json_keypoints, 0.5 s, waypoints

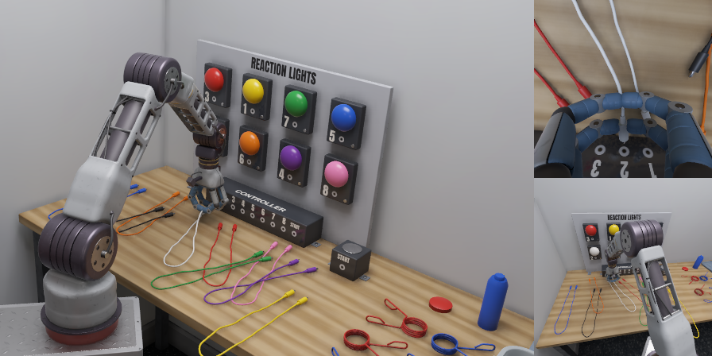R 792 -352 37, 0 -1 -100, 72 69 0, 0, tips 18 -5 129, 18 4 128, -18 11 128, -18 -11 128. Base. Camera -925 -73 893, 89 -24 -39, -23 -97 8
{"arm": {"points": [791.8, -350.7, 156.8, 784.9, -358.8, 36.9, 799.4, -345.0, 36.8], "thumb": [18.2, -4.9, 128.5], "index": [18.4, 4.3, 128.5], "middle": [-18.4, 10.5, 128.1], "ring": [-18.4, -11.0, 128.4]}, "base": [0.0, 0.0, 0.000]}

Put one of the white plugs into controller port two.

{"arm": {"points": [803.6, -352.7, 144.2, 796.6, -359.2, 24.1, 812.4, -346.9, 24.2], "thumb": [18.4, 12.9, 113.5], "index": [18.4, -23.3, 105.0], "middle": [-18.4, -17.6, 107.0], "ring": [-18.4, 17.0, 105.5]}, "base": [0.0, 0.1, 0.000]}
